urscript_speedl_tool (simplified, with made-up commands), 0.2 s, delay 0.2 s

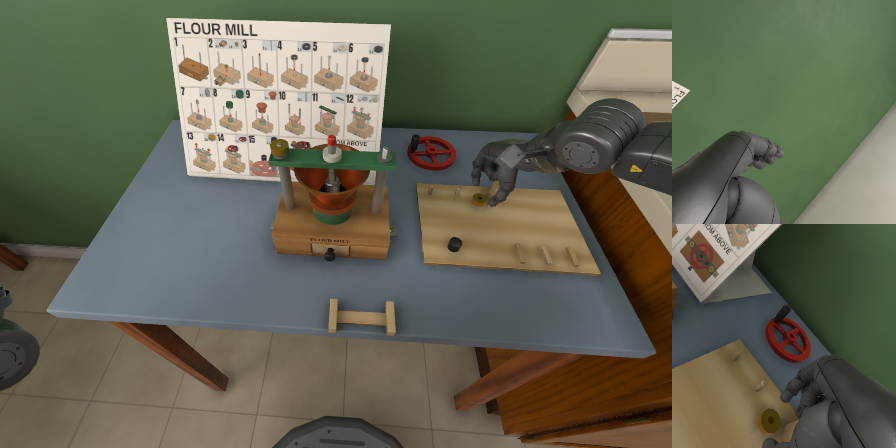R 285 443 430, 0 100 0, -27 0 96, 26, tips 15 18 124, 15 75 125, 6 43 74, -10 40 66, -22 39 60. L -424 170 203, 0 -100 0, 20 0 -98, 96, tips 15 11 123, 21 -104 125, 4 -105 125, -12 -105 122, -28 -103 103. Base. Head 4 45. Camera 1292, -1 79 62, 100 1 0

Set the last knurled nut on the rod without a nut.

right: speedl(in_tool([0.002, 0.001, 0.055, 0.00, 0.00, 0.00]), a=5)
right: rq_move(189)
right: set_thumb([0.000, 0.000, 0.000])
right: set_index([0.000, 0.000, 0.000])
right: set_middle([0.000, 0.000, 0.000])
right: set_ring([0.000, 0.000, 0.000])
right: set_little([0.000, 0.000, 0.000])
left: speedl(in_tool([0.000, 0.000, 0.000, 0.00, 0.00, 0.00]), a=5)
left: rq_move(0)
left: set_thumb([0.000, 0.000, 0.000])
left: set_index([0.000, 0.000, 0.000])
left: set_middle([0.000, 0.000, 0.000])
left: set_ring([0.000, 0.000, 0.000])
left: set_little([0.000, 0.000, 0.000])
set_base([0.000, 0.000, 0.00])
set_head([0.00, 0.00])
